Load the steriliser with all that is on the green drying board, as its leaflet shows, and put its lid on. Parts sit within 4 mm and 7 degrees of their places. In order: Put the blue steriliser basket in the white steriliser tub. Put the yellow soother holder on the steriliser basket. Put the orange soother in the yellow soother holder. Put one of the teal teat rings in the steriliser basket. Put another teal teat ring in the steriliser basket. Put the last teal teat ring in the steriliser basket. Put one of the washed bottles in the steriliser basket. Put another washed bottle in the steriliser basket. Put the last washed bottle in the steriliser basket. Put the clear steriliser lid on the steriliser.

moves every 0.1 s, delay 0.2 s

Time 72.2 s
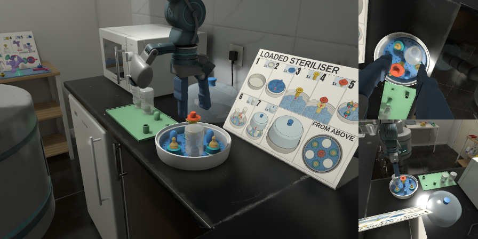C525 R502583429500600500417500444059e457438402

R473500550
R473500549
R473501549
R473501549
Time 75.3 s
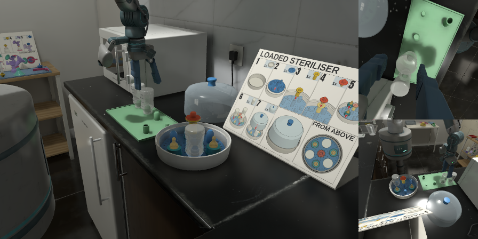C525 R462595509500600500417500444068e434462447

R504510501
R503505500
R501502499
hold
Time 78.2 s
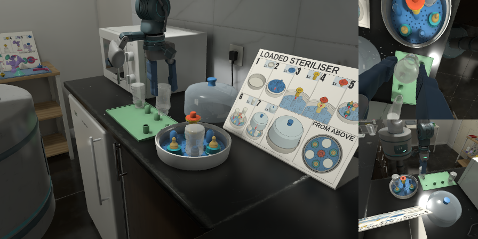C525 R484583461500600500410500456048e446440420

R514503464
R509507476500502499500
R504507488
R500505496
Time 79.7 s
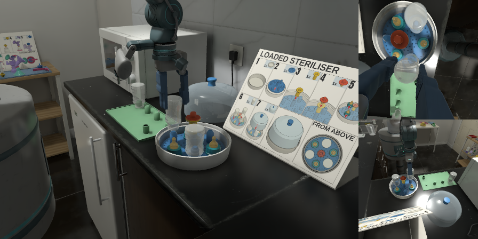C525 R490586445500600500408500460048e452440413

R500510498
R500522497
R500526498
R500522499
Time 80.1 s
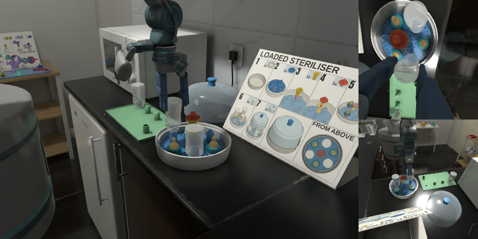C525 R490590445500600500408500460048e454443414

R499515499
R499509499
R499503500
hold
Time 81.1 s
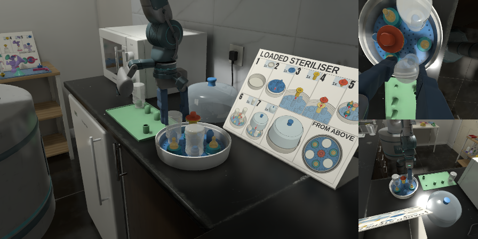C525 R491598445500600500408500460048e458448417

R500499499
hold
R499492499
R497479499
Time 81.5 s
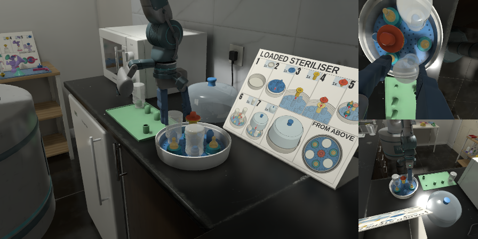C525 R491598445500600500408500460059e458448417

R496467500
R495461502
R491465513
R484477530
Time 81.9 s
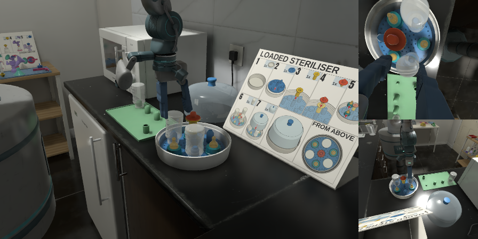C525 R490589445500600500408500460059e452440413

R478489544
R474496551
R473498553501500500509
R472499552501500500500
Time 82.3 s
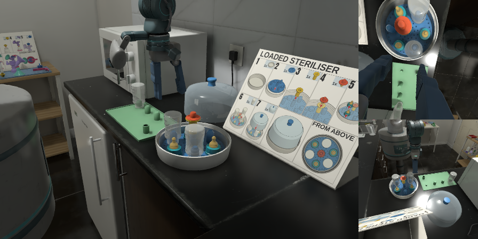C525 R483581458500600499408500460059e444439420

R473500551
R473501552
R473502552
R474502552
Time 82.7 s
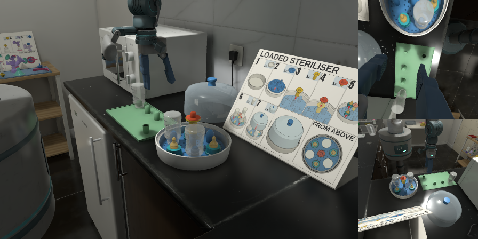C525 R473581481501600499408500460068e437444431

R474502552
R474502551
R474504551
R474505551
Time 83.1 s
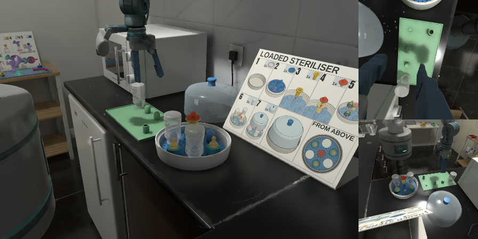C525 R462582503500600499408500460068e431453442

R477509543
R484514531
R492514517
R497508506
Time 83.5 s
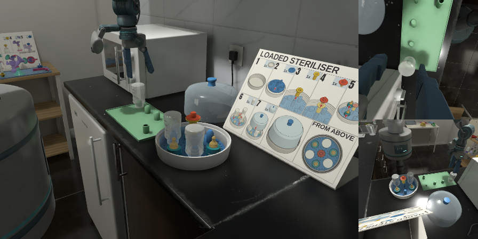C525 R452586523500600499408500460068e426465452

R500502499
R500500497
hold
R500499499
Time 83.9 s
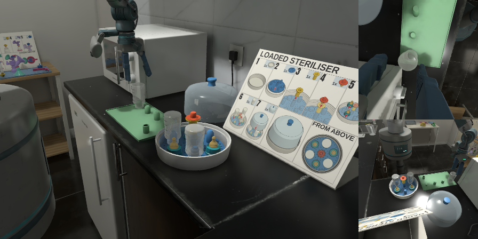C525 R450589526500600500408500460068e426468453

hold
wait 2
R501498497
hold
hold
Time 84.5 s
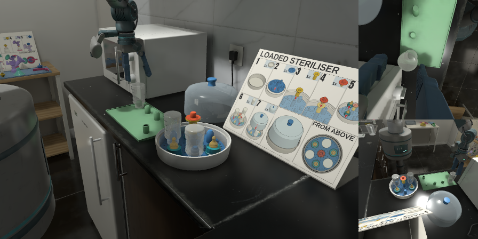C525 R450589526500600500408500460068e426468453

hold
R500506498
R500514497
R501520497
R503519499
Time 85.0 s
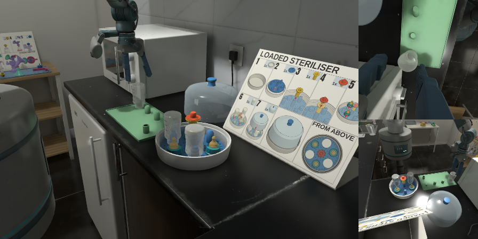C525 R450591526500600500408500460068e426469454

R504515500
R504510500
R503505500
R501502498
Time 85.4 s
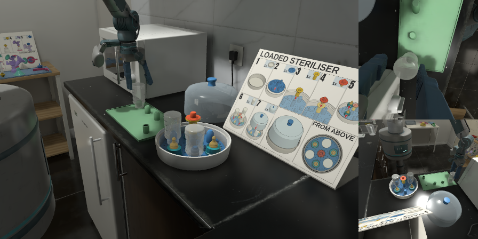C525 R452599526500600500408500460068e427475456

hold
hold
hold
R500499499500500500471
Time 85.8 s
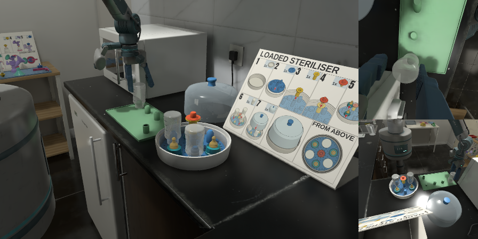C525 R452600526500600500408500460068e428475456

hold
hold
hold
hold
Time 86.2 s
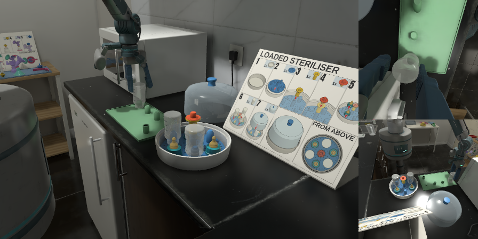C525 R452601526500600500408500460051e428476456

hold
hold
hold
R500486498
R500473498
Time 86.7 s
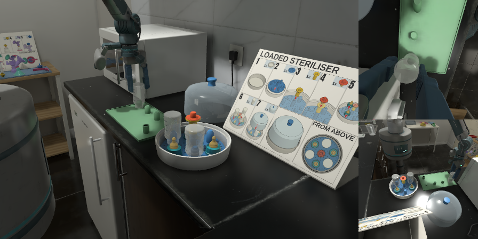C525 R452601526500600500408500460047e428476456

R502463496500502500500
R506463491500504500500
R517471480500508500500
R528481468500513500500
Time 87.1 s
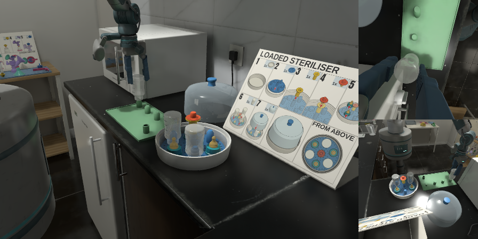C525 R453588525500600500407500462047e427467452

R536490460500516501500
R538493457500517500500
R538496457499518500500
R538496457499519500500
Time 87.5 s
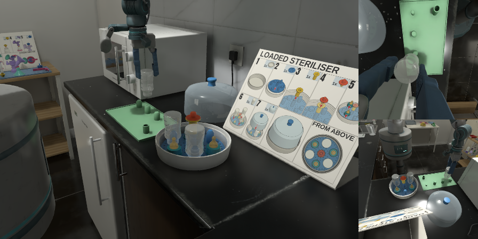C525 R467583510500600501402500483047e434457443

R538496457500519500500
R539496456500519499500
R538497456499519499500
R538497457499519500500
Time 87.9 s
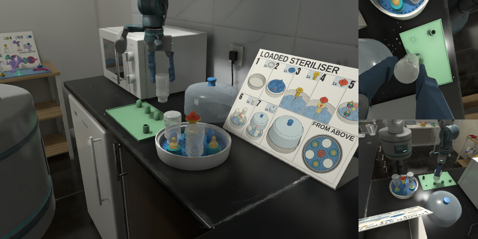C525 R483582493500600501401500510047e443452434

R538497458500519500500
R539497457500519500500
R538497457500519499500
R538498457499518499500
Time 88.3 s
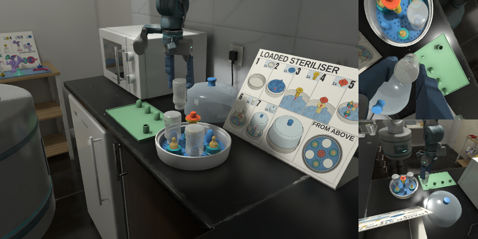C525 R499581475499600501407499537047e452450425

R537499458499517499500
R535502460499516500500
R527506468500513500500
R518510479500509499500
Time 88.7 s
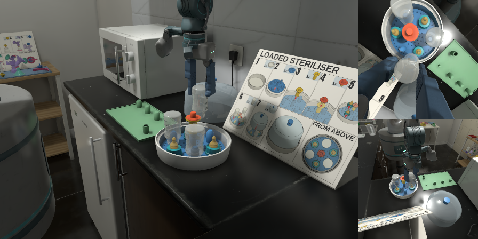C525 R515582458500600500420500560047e461450416

R509509490
R502505497
R499501500
R498499500
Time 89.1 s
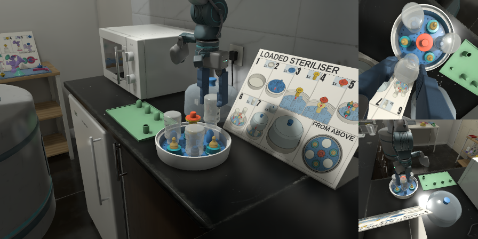C525 R520585452500600500425500566047e465453413

R498498500500500500500
hold
R499501500
R498511499
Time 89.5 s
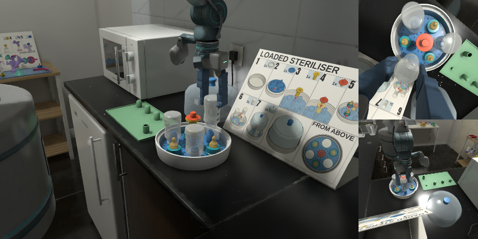C525 R520585452500600500425500566047e465453413

R498521499
R498525500
R499522500
R498516499
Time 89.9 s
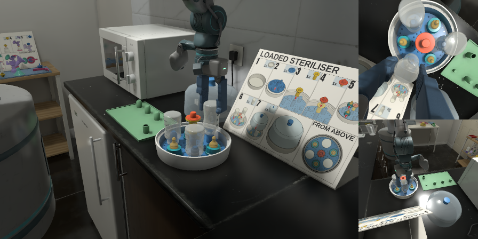C525 R520593452500600500425500566047e467457415

R498509499
hold
R499500500
hold
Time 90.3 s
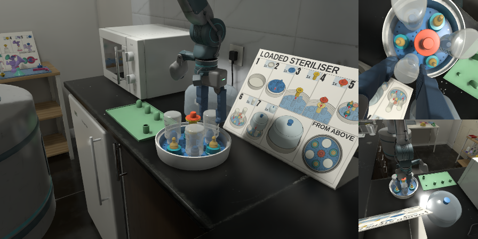C525 R520598452500600500425500566047e469460416

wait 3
R498499500
R497499501
hold
hold
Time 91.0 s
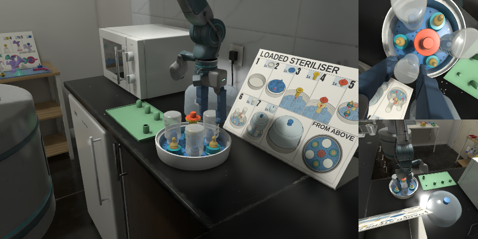C525 R519598452500600500425500566047e468461416

hold
R499499499500500500511
hold
hold
R499499500
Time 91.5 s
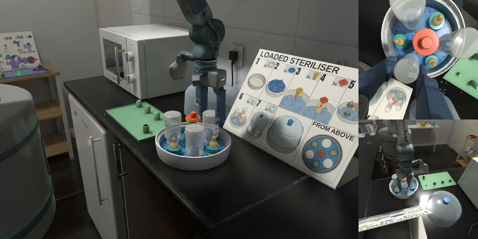C525 R519598453500600500425500566057e468461417

R498494500
R497483501
R497471502
R498462504
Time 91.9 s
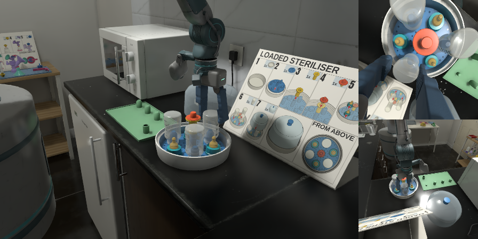C525 R519597453500600500425500566058e468460416

R500462513
R502471530501500499500
R504483545503500498500
R505491552504500497500
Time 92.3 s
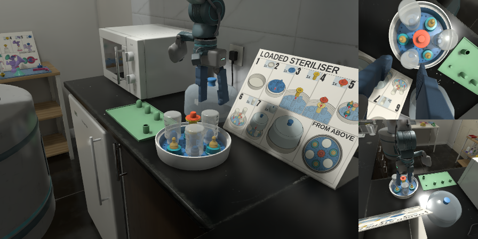C525 R519582459501600501425500566059e463452416

R505494553505500496495
R504495553505500495500
R504494552506500495500
R504494553506500495500
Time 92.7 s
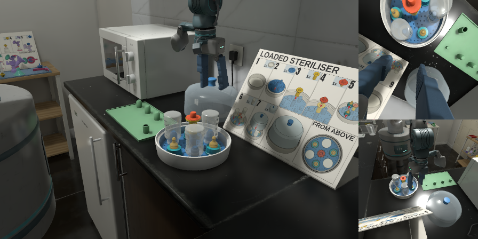C525 R522579481506600506425500566058e461458424

R505494553506500495500
R505493553506500495500
R505493553506499495500
R505494552506499496500
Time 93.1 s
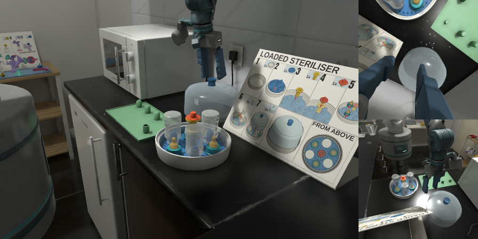C525 R524577503512598513425501566054e459468433

R505498545506500496500
R503504533
R502507519503500498500
R501506507
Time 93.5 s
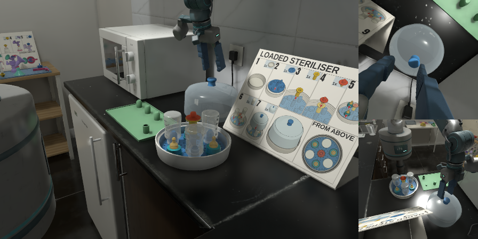C525 R526577522517597519425500566053e458481440

R500502500
hold
hold
hold
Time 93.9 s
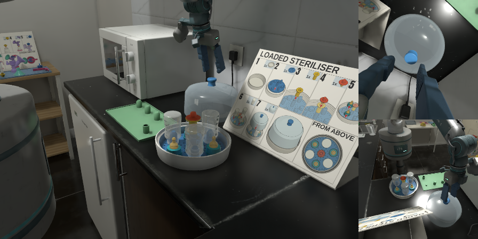C525 R527579524518596521425500566054e458483441

hold
hold
hold
R500498497
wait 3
R499512497
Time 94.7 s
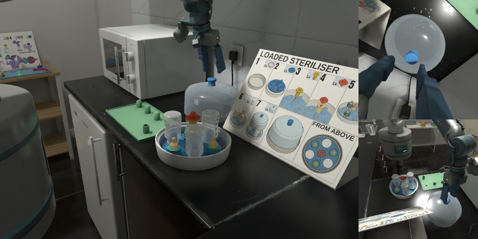C525 R527579524518596521425500566054e458483441

R500524496
R501524495
R502512496
R501504496
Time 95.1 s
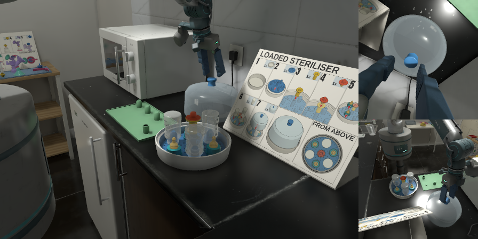C525 R527585523517596520425500566053e459488441

R500501497
R499500498500500499500
R499500499500500499471
hold
